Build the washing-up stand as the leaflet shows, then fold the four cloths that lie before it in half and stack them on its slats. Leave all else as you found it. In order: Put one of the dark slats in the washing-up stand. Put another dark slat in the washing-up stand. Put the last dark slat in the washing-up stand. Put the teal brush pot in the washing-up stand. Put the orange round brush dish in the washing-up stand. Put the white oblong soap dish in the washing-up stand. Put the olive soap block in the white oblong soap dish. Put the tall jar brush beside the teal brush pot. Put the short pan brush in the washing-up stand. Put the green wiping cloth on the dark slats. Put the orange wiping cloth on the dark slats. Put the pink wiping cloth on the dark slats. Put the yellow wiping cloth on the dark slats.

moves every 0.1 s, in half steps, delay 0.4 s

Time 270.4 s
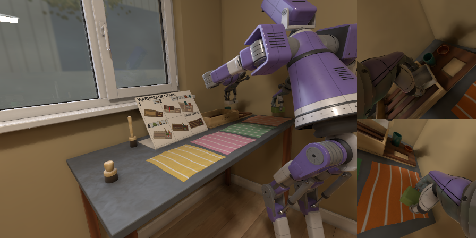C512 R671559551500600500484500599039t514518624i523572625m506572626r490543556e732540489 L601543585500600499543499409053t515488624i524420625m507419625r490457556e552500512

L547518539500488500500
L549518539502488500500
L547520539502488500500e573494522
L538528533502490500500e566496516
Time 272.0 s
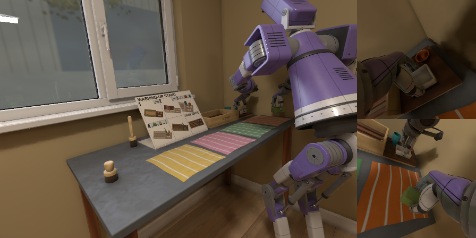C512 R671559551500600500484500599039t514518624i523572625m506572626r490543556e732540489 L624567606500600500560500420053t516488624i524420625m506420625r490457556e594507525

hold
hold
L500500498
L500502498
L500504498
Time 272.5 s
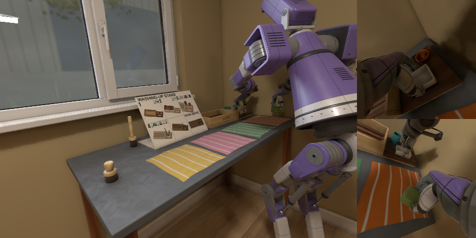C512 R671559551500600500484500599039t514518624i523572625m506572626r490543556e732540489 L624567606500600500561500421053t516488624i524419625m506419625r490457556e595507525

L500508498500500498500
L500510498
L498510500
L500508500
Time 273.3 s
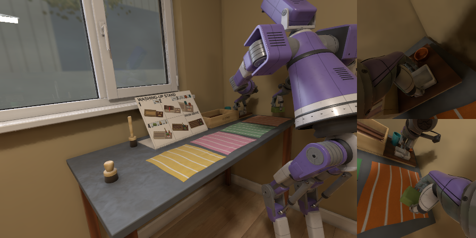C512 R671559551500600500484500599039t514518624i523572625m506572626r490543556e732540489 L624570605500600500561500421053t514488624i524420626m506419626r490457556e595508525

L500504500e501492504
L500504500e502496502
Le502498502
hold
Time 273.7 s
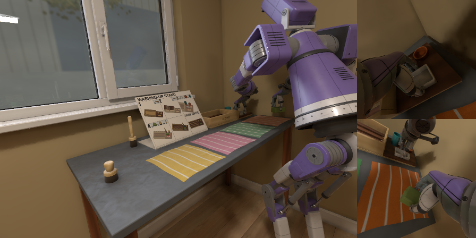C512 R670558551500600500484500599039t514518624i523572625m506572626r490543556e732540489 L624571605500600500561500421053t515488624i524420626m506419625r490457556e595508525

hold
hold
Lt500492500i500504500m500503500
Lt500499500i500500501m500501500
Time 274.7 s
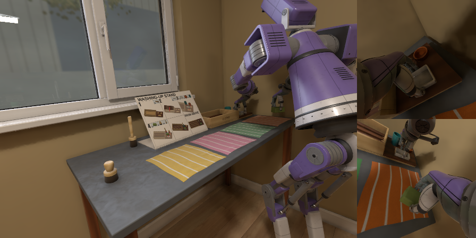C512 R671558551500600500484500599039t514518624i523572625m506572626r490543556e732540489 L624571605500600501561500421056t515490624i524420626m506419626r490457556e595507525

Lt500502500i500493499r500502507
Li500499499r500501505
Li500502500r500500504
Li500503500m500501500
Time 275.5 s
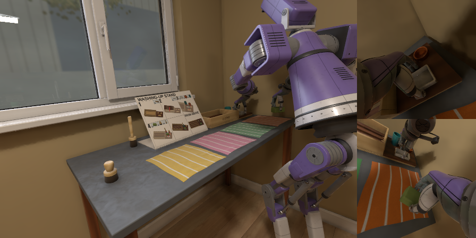C512 R671559551500600500484500599039t515518624i523572625m506572625r490543556e732540489 L624571605500600500561500421069t515495624i524410625m506411625r490460564e595507525

hold
hold
hold
L500494500
L500486500
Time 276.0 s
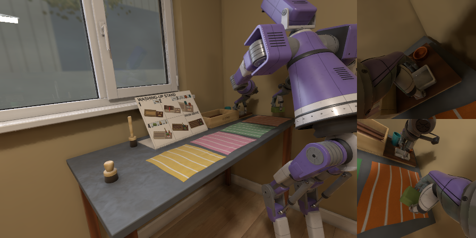C512 R671559551500600500484500599039t515518624i523572625m506572625r490543556e732540489 L624571605500600500561500421068t515495624i524412625m506412625r490459566e596507525

L500472500
L500458498500498500500
L499444496
L497436495500500502500
L490440488500502502500e462474504
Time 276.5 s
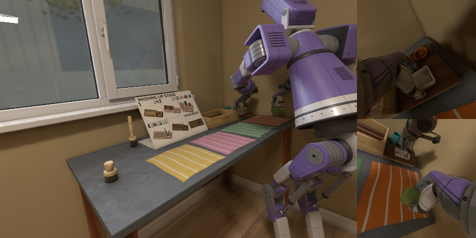C512 R671559551500600500484500599039t515518624i523572625m506572625r490543556e732540489 L625570605500600500561500421068t515495624i524412625m506412625r490459566e595506526

L478454477500504500500e445480500
L463468465498508500500
Rt500515497 L452478457498512500500
L445486451498514500500
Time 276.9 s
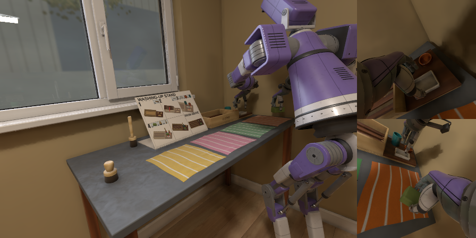C512 R671559551500600500484500599039t515518624i523572625m506572625r490543556e732540489 L624558605500600500562500421068t515495624i524412625m506412625r490459566e591502527

L446488449498512500500
L446488449498512500500
L448488450498514500500
L446488449500514500500e425488457
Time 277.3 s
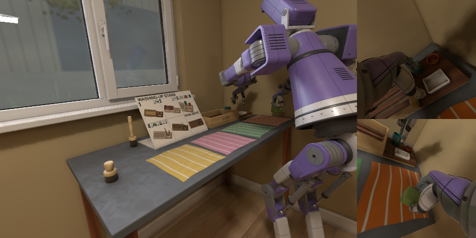C512 R671559551500600500484500599039t515518624i523572625m506572625r490543556e732540489 L617550598500600501557501418068t515495624i524412625m506412625r490459566e576500525

L446488449500512500500
L446486447498512500500
L450486446498512500500
L450484446498514500500
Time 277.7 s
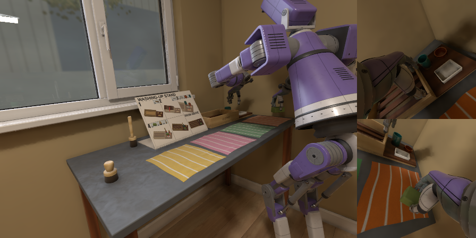C512 R671559551500600500484500599039t514518624i523572625m506572625r490543556e732540489 L606547587500600500549500413068t515495624i524412625m506412625r490459566e559500517

L450486446498514500500
L450486446498512500500
L450486446500512500500e449474434
L452484447500514500500
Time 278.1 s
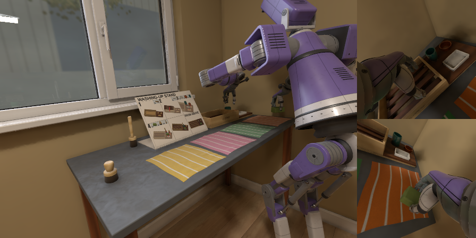C512 R671559551500600500484500599039t514518624i523572625m506572625r490543556e732540489 L594544576500600501540501409068t515495624i524412625m506412625r490459566e544497506

L450484446498514500500
Rt502514498 L450484446498512500500
L452486449500512500500
L458488456500510500500
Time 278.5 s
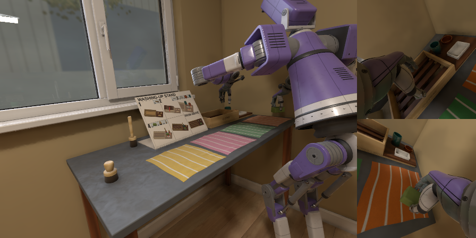C512 R671559551500600500484500599039t514518624i523572625m506572625r490543556e732540489 L583541564500600501531501405068t515495624i524412625m506412625r490459566e532493492

L469490465498508500500
L478494477498506500500
L487496487
L493498494500502500500
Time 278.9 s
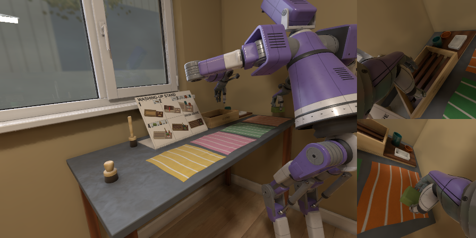C512 R670559551500600500484500599039t515518624i523572625m506572625r490543556e732540489 L572537552500600501521501402068t515495624i524412625m506412625r490459566e523488475

hold
hold
hold
R497498505500498500500
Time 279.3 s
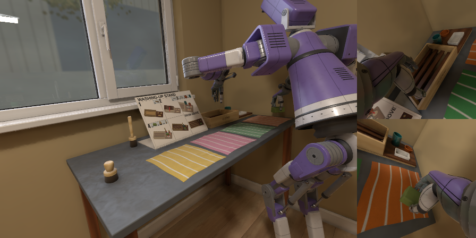C512 R671559551500600500484500599039t515518624i523572625m506572625r490543556e732540489 L567536547500600500517500401068t515495624i524412625m506412625r490459566e520484466

R492498510
R482498519500494500500
R476496527500490500500
R465494539500488500500
R457494548500486500500
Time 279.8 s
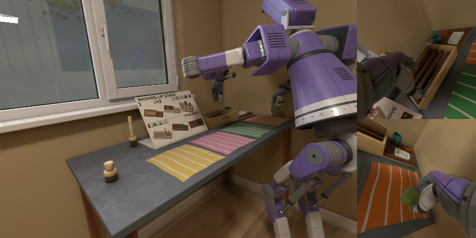C512 R670558552500600500484500599039t515518624i523572625m506572625r490543556e732540490 L567536547500600500516500401068t515495624i524412625m506412625r490459566e520484465

R454494551500484500500
R454494551500484500500
R456494552502484500500
R456492552502484502500
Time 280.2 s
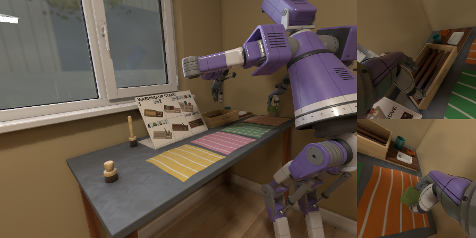C512 R665558557500600500478500597039t515518624i523572625m506572625r490543556e728541496 L567536547500600500516500401068t515495624i524412625m506412625r490459566e520484465

R456492550502486502500
R454494549500484500500
R454494551500484500500
R456492552502484500500
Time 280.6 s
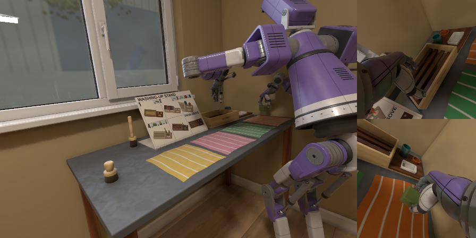C512 R655557569501600500466501594039t515518624i523572625m506572625r490543556e719539506 L567536547500600500516500401068t515495624i524412625m506412625r490459566e520484465

R456492552502484500500
R454492551502484502500
R454494551500486502500
R454494551500486500500
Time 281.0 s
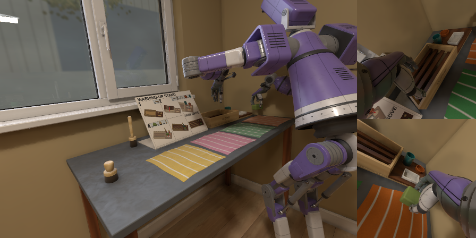C512 R645556580500600499455501589039t515518624i523572625m506572625r490543556e710536516 L567536547500600500516500401068t515495624i524412625m506412625r490459566e520484465

R456496552502486500500
R458502550502488500500
R463514545
R469526538
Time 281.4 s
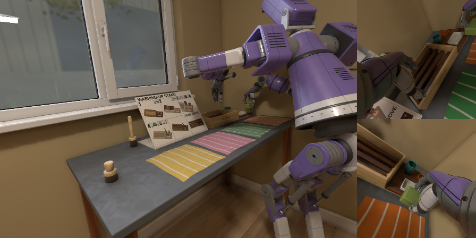C512 R636554591500600499445501584039t515518624i523572625m506572625r490543556e701531524 L567536547500600500516500401068t515495624i524412625m506412625r490459566e520484465

R480536524
R494536509
R500528500
R500518500
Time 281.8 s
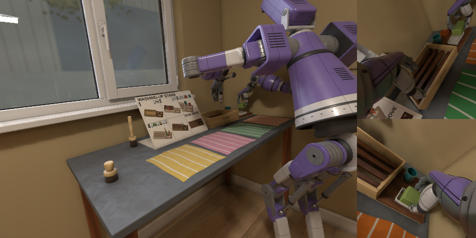C512 R627555602500600499438501579039t515518624i523572625m506572625r490543556e691524531 L567536547500600500516500401068t515495624i524412625m506412625r490459566e520484465

R500508500
hold
hold
hold
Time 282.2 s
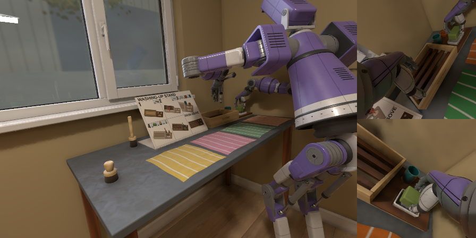C512 R624562605500600500439500579039t515518624i523572625m506572625r490543556e687524531 L567536547500600500516500401068t515495624i524412625m506412625r490459566e520484465

R500500500
R502500500
R502500500
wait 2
R500500500
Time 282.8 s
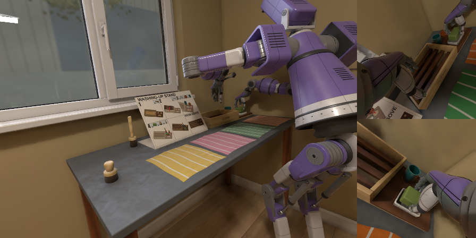C512 R624563605500600500439500579039t515518624i523572625m506572625r490543556e687524530 L567536547500600500516500401068t515495624i524412625m506412625r490459566e520484465

R500502500
R500504500
R500504500500498500500
R500506500
R500508500
R498510498
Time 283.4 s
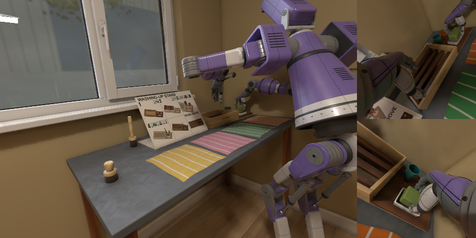C512 R624564605500600500439500579039t515518624i523572625m506572625r490543556e687524530 L567536547500600500516500401068t515495624i524412625m506412625r490459566e520484465

R498510498
R500508500
R500506500
R500504500
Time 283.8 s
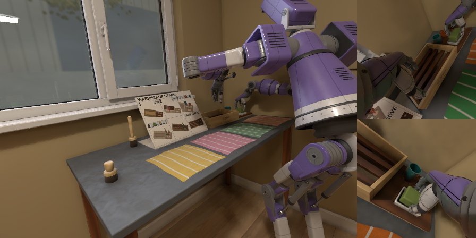C512 R624566605500600500438500578039t515518624i523572625m506572625r490543556e687524530 L567536547500600500516500401068t515495624i524412625m506412625r490459566e520484465

hold
hold
hold
R500500500t500507499i500496499m500497499
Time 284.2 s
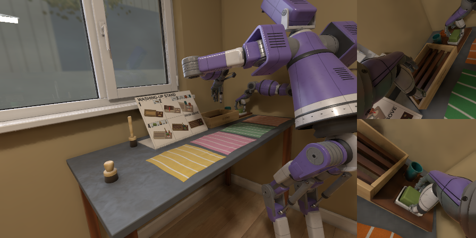C512 R624567605500600500438500578039t515518624i523572625m506572625r490543556e687525530 L567536547500600500516500401068t515495624i524412625m506412625r490459566e520484465

Rt500501500i500499500m500499500
Rt500499500i500501500m500501500
Rt500499500i500502500m500502500
Rt500498500i500503500m500503500
Rt500498500i500503500m500503500
Rt500496500i500506500m500506500r500499504
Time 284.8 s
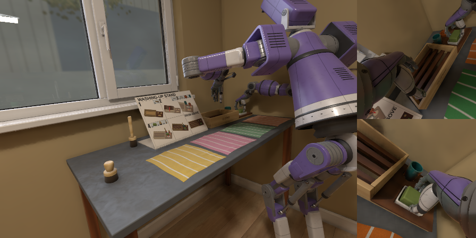C512 R624568605500600500438500578040t515517624i524572625m507572625r490543556e687525530 L567536547500600500516500401068t515495624i524412625m506412625r490459566e520484465

Rt500498500r500498506
Rr500497507
Rt500501500r500499505
Rr500500504
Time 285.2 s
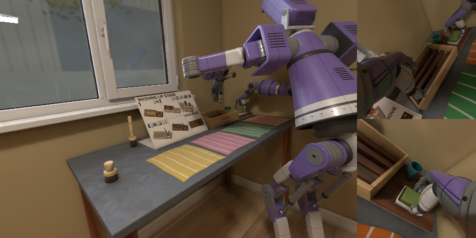C512 R624568605500600500438500578046t515514624i524575625m507575626r490543556e687525530 L567536547500600500516500401068t515495624i524412625m506412625r490459566e520484465

hold
hold
hold
R500500500500500502500
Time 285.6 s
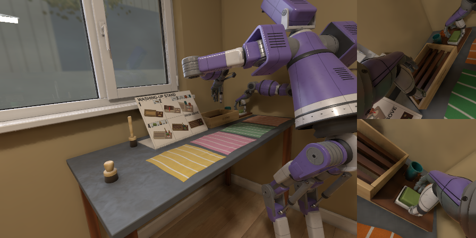C512 R624568605500600500438500578052t515512624i524580625m507580626r490540563e687525530 L567536547500600500516500401068t515495624i524412625m506412625r490459566e520484465

hold
hold
hold
R500494498
R500486498
